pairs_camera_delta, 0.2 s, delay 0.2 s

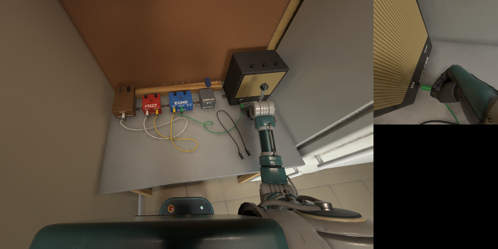R 319 -83 786, -41 -12 90, 90 12 42, 0, tips 14 40 125, 16 58 126, 7 43 75, -10 41 65, -21 39 59. Base. Head -1 59. Camera 669, 0 -51 -86

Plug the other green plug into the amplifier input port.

position x=-3 y=-10 z=+2 rotation rx=+0.1 ry=+0.0 rz=+0.0 thumb thumb_x=+5 thumb_y=+33 thumb_z=-16 index index_x=+6 index_y=-35 index_z=-17 middle middle_x=+0 middle_y=+0 middle_z=-5 ring ring_x=+0 ring_y=+0 ring_z=-4 little little_x=+1 little_y=+0 little_z=-3 | base forward=+0 left=+0 turn_left=-0.1
